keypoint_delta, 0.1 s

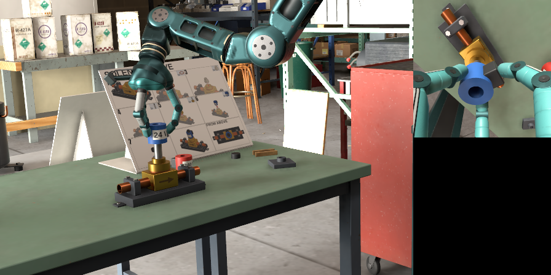R -134 287 1546, 0 100 1, 46 -1 89, 46, tips 0 -30 152, 28 16 152, -27 16 152. Base. Camera 444, -1 20 98, 100 5 0

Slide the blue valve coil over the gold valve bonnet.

R500505500507500513492500487t500510497i489491496m511488495 B500500500
